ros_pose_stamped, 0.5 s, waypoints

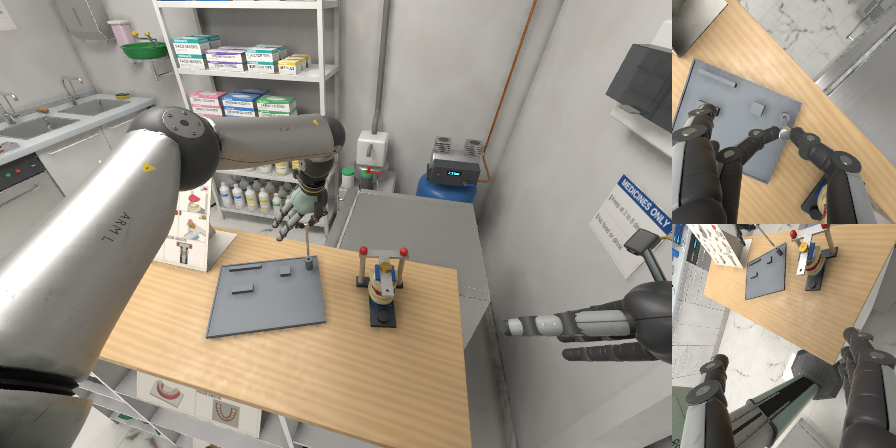R 393 -187 364, 20 64 -74, 42 -74 -52, 126, tips 0 -75 145, 23 74 147, 0 74 147, -23 74 147. L 733 253 191, 20 23 -95, 65 -76 -5, 9, tips 0 15 144, 23 -81 144, 0 -11 146, -23 -84 143. Base. Camera 139 19 694, 76 19 -62, 24 -97 0
right_pose: {position: {x: 0.3926, y: -0.1865, z: 0.3643}, orientation: {x: -0.917, y: -0.172, z: -0.168, w: 0.317}}
right_gripper: {position: 0.1261}
right_thumb: {thumb_x: 0.0000, thumb_y: -0.0753, thumb_z: 0.1451}
right_index: {index_x: 0.0230, index_y: 0.0737, index_z: 0.1467}
right_middle: {middle_x: 0.0000, middle_y: 0.0737, middle_z: 0.1467}
right_ring: {ring_x: -0.0230, ring_y: 0.0737, ring_z: 0.1467}
left_pose: {position: {x: 0.7327, y: 0.2533, z: 0.1907}, orientation: {x: -0.928, y: -0.340, z: -0.135, w: 0.075}}
left_gripper: {position: 0.0089}
left_thumb: {thumb_x: 0.0000, thumb_y: 0.0152, thumb_z: 0.1442}
left_index: {index_x: 0.0230, index_y: -0.0809, index_z: 0.1441}
left_middle: {middle_x: 0.0000, middle_y: -0.0114, middle_z: 0.1458}
left_ring: {ring_x: -0.0230, ring_y: -0.0836, ring_z: 0.1426}
base: {forward: 0.0000, left: 0.0000, turn_left: 0.000}

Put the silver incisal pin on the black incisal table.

right_pose: {position: {x: 0.3926, y: -0.1865, z: 0.3644}, orientation: {x: -0.918, y: -0.172, z: -0.167, w: 0.317}}
left_pose: {position: {x: 0.7316, y: 0.2520, z: 0.1945}, orientation: {x: -0.928, y: -0.340, z: -0.135, w: 0.076}}
left_gripper: {position: 0.0000}
left_thumb: {thumb_x: 0.0000, thumb_y: 0.0014, thumb_z: 0.1386}
left_index: {index_x: 0.0230, index_y: -0.0773, index_z: 0.1452}
left_middle: {middle_x: 0.0000, middle_y: 0.0099, middle_z: 0.1353}
left_ring: {ring_x: -0.0230, ring_y: -0.0785, ring_z: 0.1451}
base: {forward: 0.0001, left: 0.0000, turn_left: 0.000}
